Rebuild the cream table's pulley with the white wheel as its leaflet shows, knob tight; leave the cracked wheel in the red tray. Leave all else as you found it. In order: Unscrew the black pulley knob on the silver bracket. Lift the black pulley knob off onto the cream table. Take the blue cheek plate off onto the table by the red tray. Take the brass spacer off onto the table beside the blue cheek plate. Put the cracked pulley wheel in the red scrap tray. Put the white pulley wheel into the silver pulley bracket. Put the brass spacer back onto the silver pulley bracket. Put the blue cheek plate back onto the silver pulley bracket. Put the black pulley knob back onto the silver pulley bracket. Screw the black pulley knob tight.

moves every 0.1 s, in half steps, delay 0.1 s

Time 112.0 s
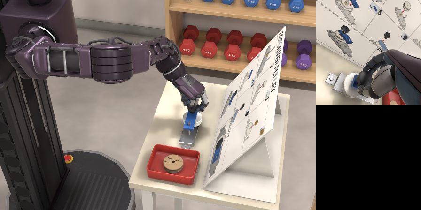C543 R528746512500600501585500447029t512518604i521559605m506559605r491536547l482535543e480671468

R497500503498620501500e531460628
R497500503498618501500e524480616
R498500505498614501500e522500595
R498500505500590500500e515506570
R498500505500550500500
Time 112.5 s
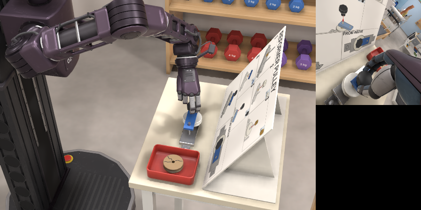C543 R528746512500600500500500400029t512518604i521559605m506559605r491536547l482535543e487662498

hold
hold
Rt503517496i498491498m499491497
R500500504501498502500t501506499i499496499m500496499
R499500503501484502500t500499500i500501500m500501500
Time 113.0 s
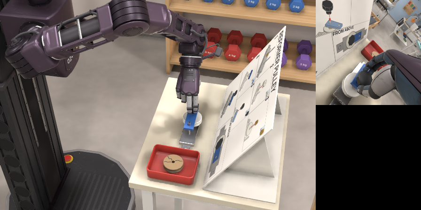C543 R528746512501600500487500401029t513517604i520559606m506560605r491536547l482535543e488663502

R499500503500464500500t500497500i500503500m500503500
R499500503500430500500t500495500i500504500m500505500
R499500503500402500500t500494500i500507500m500507500r500499503l500500502e478472453
R496498502501386502500t500497500l501498504e477494412
R496498502500382500500i500503500m500502500r500498504l501497504e474516385
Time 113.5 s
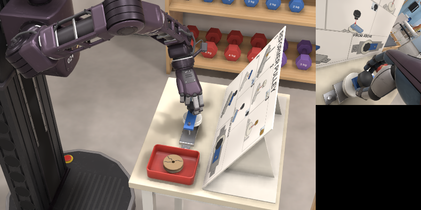C543 R528746512500600500541500409042t513511605i520566606m506567606r491535549l482535544e486659497

R498500501500380500500r500499504l500498504e468538366
R499500503500382500500r500499504l500500502e460564358
R499500503502382499500r500501503l500500502e449578361
R499500498502384499500r500500502e443562388
R498500496500392500500e449542422
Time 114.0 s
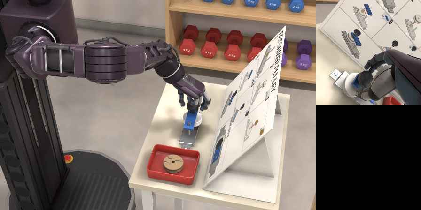C543 R528746513499600500599501490044t513511605i520567606m506567606r492534554l482533549e477669465

R500500500500400500500l500500501
R501500502500410500500
R502498499502424499500e486498488
R502498499502432499500e494536481
R502500499500434500500
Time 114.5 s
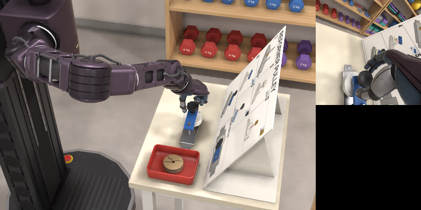C543 R528746512500600499573501569044t513511605i520567606m506567606r492534555l482533550e468676453

R500500500500424500500
R499500503500412500500
R499500503500400500500
R499500503500392500500
R499500503500392500500e558532558
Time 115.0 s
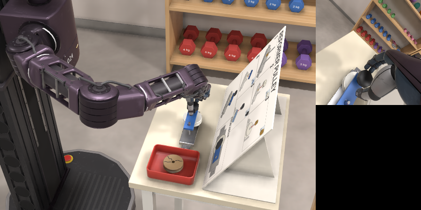C543 R528746512500600499513501599043t513511605i520567606m506567606r492534555l482533550e472690453

R497500503501402502500e557502567
R497498503500430500500e544484555
R499498503497464499500
R498498501497488499500
hold
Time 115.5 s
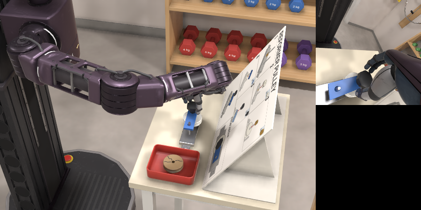C543 R528746512500600500453500588043t513511605i520567606m506567606r492534555l482533550e483692465

hold
R501500502t500505500i499495500m500494500
Re502490504
Rt500505500i500494500m500494500
R499500503t500504500i500494500m500494500
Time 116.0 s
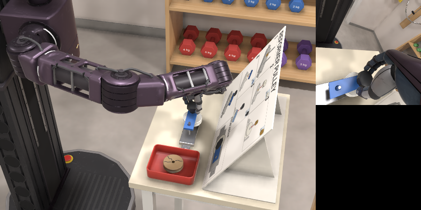C543 R528746512500600500453500588035t513515605i520563606m506562606r492534555l482533550e483691466

Rt500504500i500494500m500499500
R499500503500504500500i500498500m499497499
R500500500500516500500t501511498i499495499m499494498r500500499l501500499e488490488
R500500500500536500500t501518495i499492497m499491496r500500497l501500498
R498500501497570499500t502520495i499490497m500490496
R499500503497600499500t502520495i499488497m500488496l501500498
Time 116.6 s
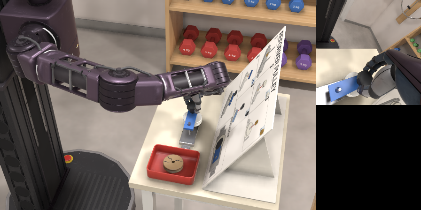C543 R528746512500600500464500593030t512518604i520560606m505560605r492534554l482533549e482689464

R498498501499616498500m500489497r500500498l501500498
R498498501501612497500r500500498e452434469
R499498503504586498500r500500498l500500498
R499498503504558498500
R499498503500540500500r500500498l500500498
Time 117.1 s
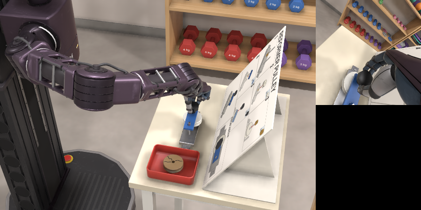C543 R528746512500600499548501588029t512518604i521559605m505560605r492534551l483533546e470677454

R499498503500536500500e502434536
R499498503500534500500e505428548
R498498501500536500500t504520495r500501499l500501499e506440545
R496498502498536501500e503464527
R497500503500538500500e499494503
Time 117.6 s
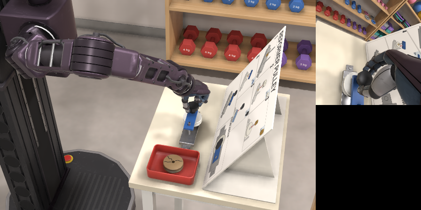C543 R528746512500600500574500567029t512518604i521559605m505559605r492534549l482533544e471662463

R497500503500542500500
R497498503500542500500i497489497r500501499l500501499e496544465
R499498503500542500500
R499498503499544498500e502548475
R499498503499562498500e513554484
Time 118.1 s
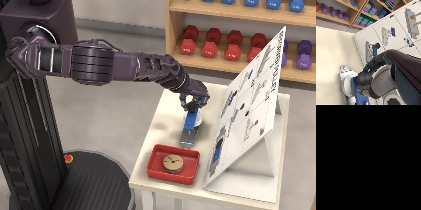C543 R528746512499600500592501538029t512518605i520559605m505560605r492535548l482535543e470667459

R498498501500592500500r499501499
R499498503500612500500e550512550
R498498505500618500500e557472591
R497498503499618498500e552440621
R499498503497620499500e545440633
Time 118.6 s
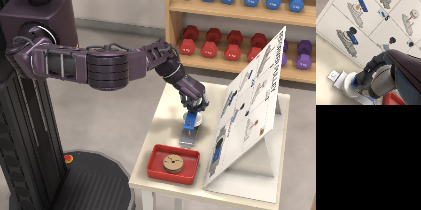C543 R528746512499600500593501462029t512518605i519559605m505559605r491536547l482535543e479672467

R499498503498620501500e534456629
R499498503498622501500e526474621
R497498503498606501500e519488599
R499496503500586500500e513502566
R499496503500554500500
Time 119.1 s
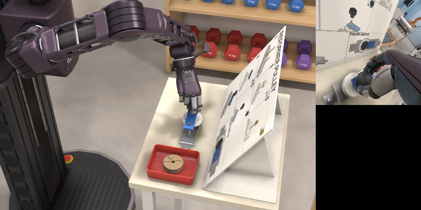C543 R528746512500600500516499401029t512517605i519559605m505559605r491536547l482535543e487662497

hold
hold
R497498503500502500500i499490498m500490497
Rt502510498i500495499m500495499
R499498503501498502500t500499500i499500500m500501500
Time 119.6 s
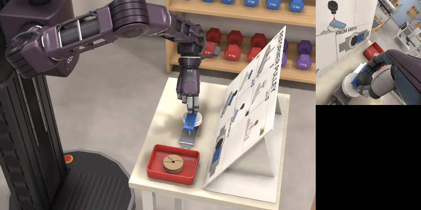C543 R528746512501600499493499400029t512518605i519559605m505559606r491536547l482535543e488663501

R499498503501484502500t500497500i500502500m500502500
R499500503501466502500t500496500i500504500m500504500
R499500503500432500500t500494500i500507500m500507500r500499502l500500501
R497500503500402500500t500496500i500505500r500499503l500499503e479476450
R496498502500384500500t500498500m500503499r501497504l501497504e476496408
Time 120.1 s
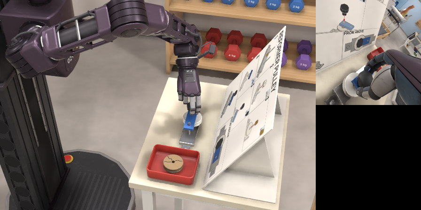C543 R529747512500600500517500401039t512513605i519564606m505565606r491536547l482535543e487661498

R496498502500382500500t501500500r500499505l501499504e473520381
R498500501500382500500l500500503e464542367
R499500503500382500500r500501503l500500502e455564360
R498500501500382500500t500501500r500500502e446578366
R499500498500384500500r500500502l500500501
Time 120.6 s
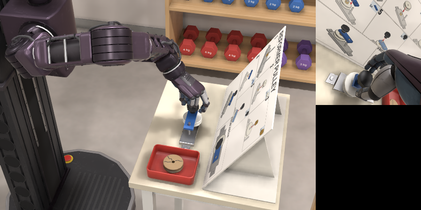C543 R528746513499600499593500464044t513511605i519567606m505568605r492534553l482533548e479666470

R499500498500396500500l500500501
R499500503501408502500
R499500503501418502500
R502498499502428499500e490498491
R504498498502436499500e492538477
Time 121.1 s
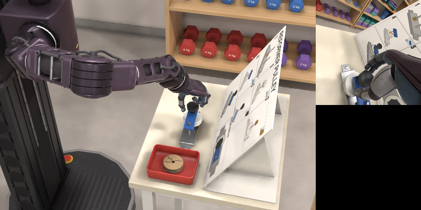C543 R528747513499600498586502551043t513512605i519567606m505568605r492534555l482533550e470671456

R502498499502438499500
R500500500500432500500m500499500
R499500503500418500500
R499500503500406500500
R499500503500394500500
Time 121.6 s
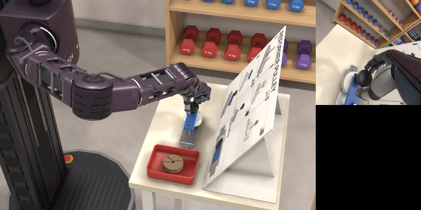C543 R528746512500600499543501590043t513512605i519567606m505567605r492534555l482533550e470685452

R499500503500390500500e556538554
R498500505501402502500e556512563
R498498505500424500500e544488557
R498498501497456499500
R498498501497482499500
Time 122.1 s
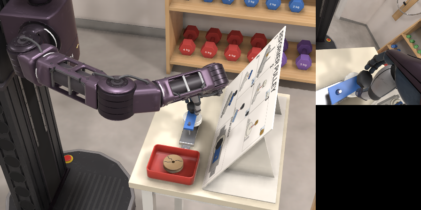C543 R528747513500600501461499592042t513512605i519567606m505567605r492534555l482533550e482692463

hold
hold
hold
Rt500505500i500495500m500495500
hold
R500500500t500505500i500494500m500495500
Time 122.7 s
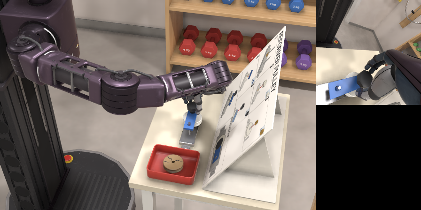C543 R528746512500600500453500588040t513513605i519566606m505565605r492534555l482533550e483692465

Rt500504500i500494500m500495500
Rt500499500i500496500m500495500
R499498503500504500500t500506499i500496499m500498499
R498498501500516500500t501515497i500493498m500495498r500500498l501501498
R500500500500536500500t502521494i499491497m500493497e481486476
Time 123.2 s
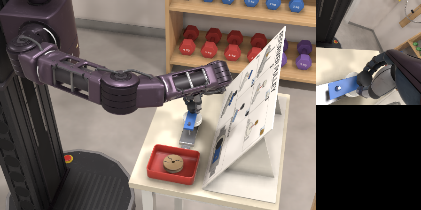C543 R528746512500600500455500589031t513516605i520560606m505560605r492534555l482533550e483692465

R498500501497570499500t502519495r500500497
R499498503497600499500t502519495i498488497m500490497l500500498
R499498503501614497500r500500498e442454447
R499498503501612497500r500500498l500500498
R499498503502586499500
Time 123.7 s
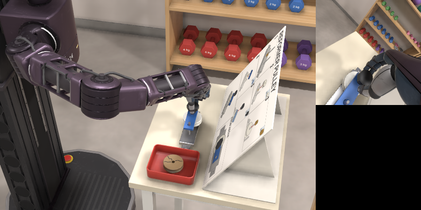C543 R528747512500600499527501596029t512519604i520560605m505560605r492534552l482534546e474685455

R499498503502556499500t503519495r500500498l500501498e490440511
R499498503502540499500
R499498503500536500500i499489498r500501498l500501498
R500498504500536500500
R499498503500534500500e505434548
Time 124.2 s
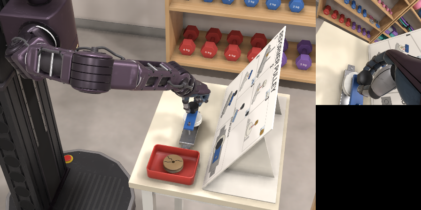C543 R528747512500600500568500573029t512518604i520560605m505560605r492534549l482535544e470669457

R498498501500536500500r500501499e504458533
R497498503498538501500e500492504
R497498503500542500500
R499498503499544498500e496546465
R499498503499544498500t505520495r500501499e499550468
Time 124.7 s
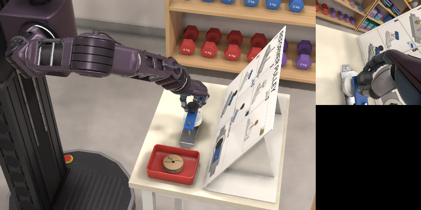C543 R528747512500600500588501548029t511518604i521560605m505560605r492535548l482535543e471663462

R499498503500544500500e503546477
R499498503500564500500e514540492
R499498503500594500500
R499498503499614498500e551504557
R500498504499620498500e557472591
